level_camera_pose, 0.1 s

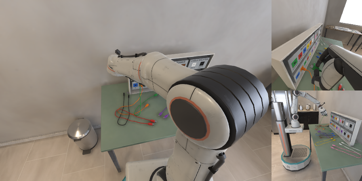R 22 489 607, -8 89 45, 98 -2 21, 1, tips 24 51 154, 26 81 157, 9 64 88, -15 61 79, -31 60 72. Base. Camera 731, 0 70 72, 100 0 0
R506622402492589545598498521001t500500500i500500500m500500500r500500500l500500500 B500500500

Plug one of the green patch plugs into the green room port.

R504625408491589546598499521000t505522489i505477484m500500499r500501498l500500499
